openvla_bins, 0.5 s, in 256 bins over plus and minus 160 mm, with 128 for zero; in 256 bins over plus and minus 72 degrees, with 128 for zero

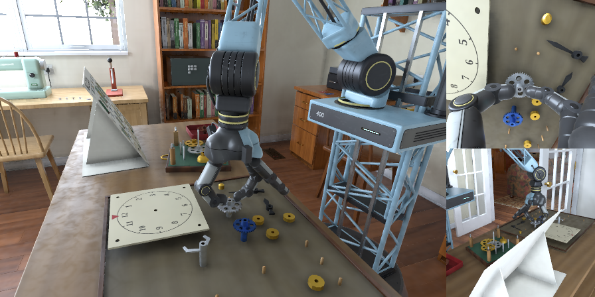R 16 117 635, -2 93 38, 89 -15 43, 16, tips 0 -21 158, 30 125 157, 0 18 160, -30 125 157. Base. Camera 396, 2 -93 -38

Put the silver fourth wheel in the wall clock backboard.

128 128 128 128 128 128 6 128 130 128 128 128 128 128 124 128 128 128 128 128 128 128
